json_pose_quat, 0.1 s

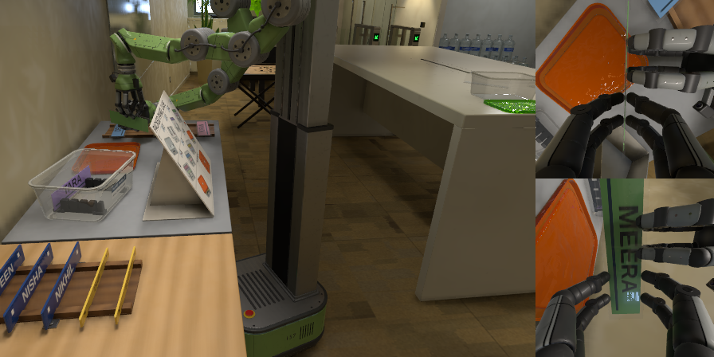R 472 -331 974, 87 50 0, 0 0 100, 42, tips 18 -27 147, 18 31 147, -18 31 147, -18 -30 147. L 452 -263 1004, 0 0 -100, -87 -50 0, 1, tips 19 9 146, 18 -8 147, -18 -8 147, -18 9 146. Base. Camera 694 1243 1410, -44 -80 -41, -88 47 3
{"right": {"position": [0.472, -0.331, 0.974], "rotation": [0.356, 0.355, 0.611, 0.612], "gripper": 0.042, "thumb": [0.018, -0.027, 0.147], "index": [0.018, 0.031, 0.147], "middle": [-0.018, 0.031, 0.147], "ring": [-0.018, -0.030, 0.147]}, "left": {"position": [0.452, -0.263, 1.004], "rotation": [0.002, -0.866, 0.500, 0.001], "gripper": 0.001, "thumb": [0.019, 0.009, 0.146], "index": [0.018, -0.008, 0.147], "middle": [-0.018, -0.008, 0.147], "ring": [-0.018, 0.009, 0.146]}, "base": [0.000, 0.000, 0.000]}

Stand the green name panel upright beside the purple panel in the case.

{"right": {"rotation": [0.355, 0.355, 0.610, 0.613], "gripper": 0.028, "thumb": [0.018, -0.027, 0.146], "index": [0.018, 0.025, 0.146], "middle": [-0.018, 0.025, 0.146], "ring": [-0.018, -0.025, 0.146]}, "left": {"position": [0.453, -0.263, 1.004], "gripper": 0.000, "thumb": [0.019, -0.005, 0.141], "index": [0.018, 0.009, 0.139], "middle": [-0.018, 0.008, 0.138], "ring": [-0.018, -0.008, 0.138]}}
